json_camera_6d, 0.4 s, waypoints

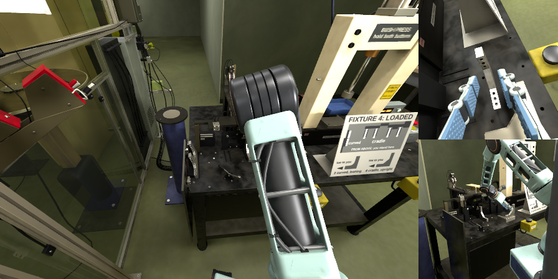R 372 71 740, 74 47 48, 6 67 -74, 37. Base. Camera 610, 0 -76 -65
{"arm": {"position": [0.372, 0.071, 0.740], "rotation": [0.670, -0.578, -0.466, 0.059, 0.667, -0.743], "gripper": 0.037}, "base": [0.000, 0.000, 0.000]}

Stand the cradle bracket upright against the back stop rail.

{"arm": {"position": [0.405, 0.092, 0.761], "rotation": [0.643, -0.620, -0.449, 0.088, 0.642, -0.761], "gripper": 0.037}, "base": [0.000, 0.000, 0.000]}
